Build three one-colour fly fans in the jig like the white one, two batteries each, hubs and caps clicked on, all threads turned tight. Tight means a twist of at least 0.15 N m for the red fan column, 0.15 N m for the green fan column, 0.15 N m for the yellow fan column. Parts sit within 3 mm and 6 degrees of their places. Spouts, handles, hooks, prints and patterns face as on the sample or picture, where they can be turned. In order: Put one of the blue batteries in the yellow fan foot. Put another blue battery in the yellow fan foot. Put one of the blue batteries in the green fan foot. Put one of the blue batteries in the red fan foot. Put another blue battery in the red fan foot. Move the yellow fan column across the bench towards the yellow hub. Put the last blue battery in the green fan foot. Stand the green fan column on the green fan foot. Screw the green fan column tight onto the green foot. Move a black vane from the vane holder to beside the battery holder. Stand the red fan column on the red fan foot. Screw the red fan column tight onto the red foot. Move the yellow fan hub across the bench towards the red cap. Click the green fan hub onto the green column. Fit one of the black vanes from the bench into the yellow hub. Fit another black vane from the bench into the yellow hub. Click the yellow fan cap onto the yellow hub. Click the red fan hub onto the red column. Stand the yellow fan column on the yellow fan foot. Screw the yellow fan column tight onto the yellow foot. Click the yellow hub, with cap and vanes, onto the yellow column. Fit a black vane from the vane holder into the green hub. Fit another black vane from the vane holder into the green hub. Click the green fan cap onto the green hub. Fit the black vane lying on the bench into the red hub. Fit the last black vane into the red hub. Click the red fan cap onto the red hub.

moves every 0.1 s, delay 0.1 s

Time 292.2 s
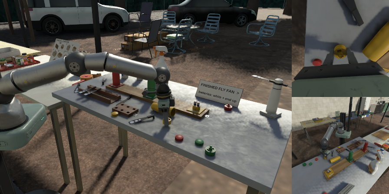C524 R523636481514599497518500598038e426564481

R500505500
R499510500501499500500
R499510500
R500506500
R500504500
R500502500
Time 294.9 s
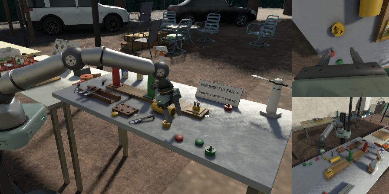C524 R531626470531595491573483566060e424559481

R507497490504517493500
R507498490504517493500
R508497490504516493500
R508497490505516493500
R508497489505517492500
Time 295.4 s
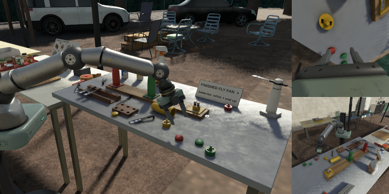C524 R536625465539591487587469539060e423558481

R508497490505517492500
R507497491506516493500
R507497490506515493500
R508497490506516492500
R508497491507516492500
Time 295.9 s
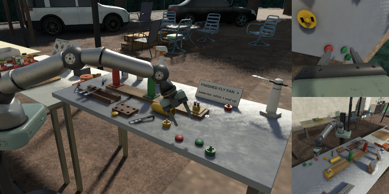C524 R540623459547587483588454506060e423558481

R508497490507515492500
R507498489507515492500
R507499490507515491500
R508500491507515491500
R508501490508515492500
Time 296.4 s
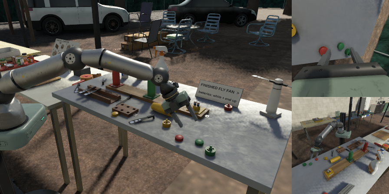C524 R544622454555581479577442474060e424559482

R507503490508514492500
R507501489508514491500
R507502490509514491500
R508503490509514491500
R508502490509514490500
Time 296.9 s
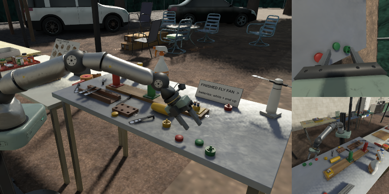C524 R548623448561576476556438445060e425562482

R508501491509513490500
R507502490509513491500
R507503490510513491500
R507502491510512490500
R507501490510512490500
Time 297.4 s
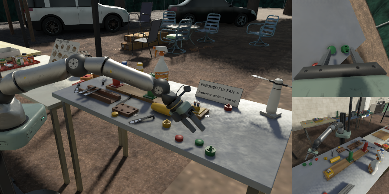C524 R552624443568569473528442423060e426566481

R507503490510512490500
R508503490511512490500
R508502490511512490500
R507502489511511490500
R507502491511511490500
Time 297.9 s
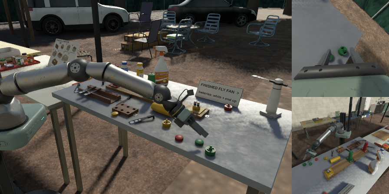C524 R556625438574561470499457410060e428571480

R507501490511511490500
R508502491512510490500
R507502490512510489500e504515499
R507502490512510489500e502517502
R507502492512509490500e503518500
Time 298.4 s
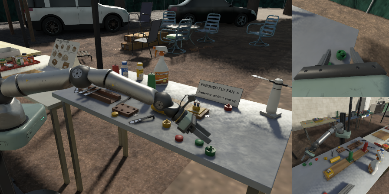C524 R560626432578553468474481405060e429578479

R506501491510508491500e502516498
R505502493508506492500e502515500
R503501496505504495500e501512502
R502500498502502498500
hold
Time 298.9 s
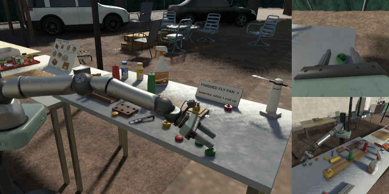C524 R563627429581548466462500408060e431586479

hold
hold
R499512500
R499524499
R500528499
R500522500
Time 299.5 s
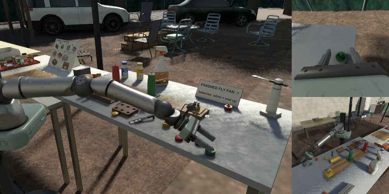C524 R563632428581547466462500408060e431590478

R500513500
R500504500
hold
hold
R500500500500500500471
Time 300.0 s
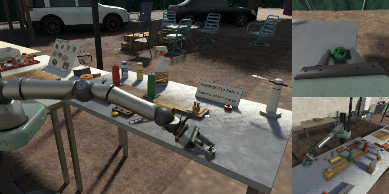C524 R563638428581547466462500408060e431593477

R500500500
hold
hold
R500498501
R499485503500499501492
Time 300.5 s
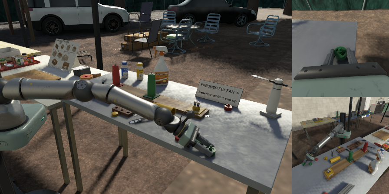C524 R563638428581547466462500408038e431593477

R497472507499498503500
R492473518499494507500
R488483529498490512500
R486487536498487513500
R485488536498486513500
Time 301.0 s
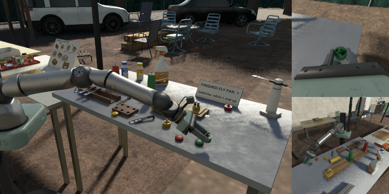C524 R559627438578557474473493404038e430580483

R485487536499486513500
R485487536499485512500
R485487536499485511500
R485487536500485511500
R485487536500484510500
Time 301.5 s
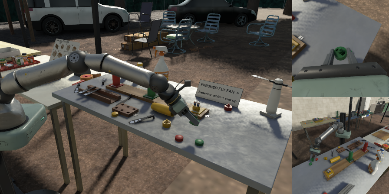C524 R550620458568573493503488401038e425564489

R485486536501483509500
R485486536501483509500e496490503
R485486536502483508500e497492503
R485486537502482507500e496493501
R485485536503482506500
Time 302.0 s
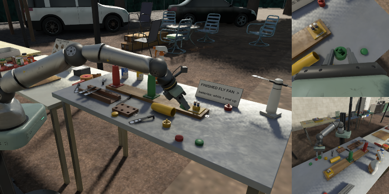C524 R542613478555583514536493407038e422557491

R485485536503482505500
R484486535504482504500
R484485536505482503500
R485485536505482503500
R485484537505482502500
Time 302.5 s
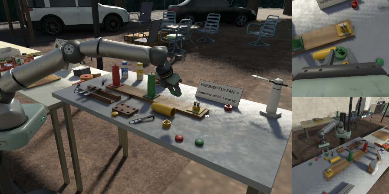C524 R533604498539584536565502424038e421554490

R484485537506482501500
R484484537507482501500
R484484536507483500500
R485486535508483499500
R484485537509483498500
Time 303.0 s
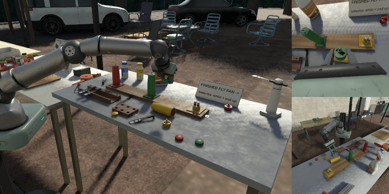C524 R525596518523579556587510451038e421554490

R485489536509484498500
R484491537510484497500
R483494537510484497500
R483496538510485496500
R484497539511486495500
